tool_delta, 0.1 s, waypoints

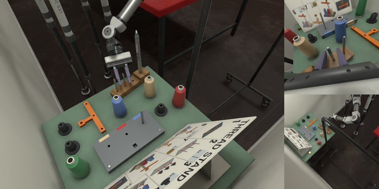R -111 533 492, 24 53 -81, -96 0 -29, 32. Base. Camera 1379, -5 79 62, 100 7 0

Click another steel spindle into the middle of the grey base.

R500500499500500500468 B500500500
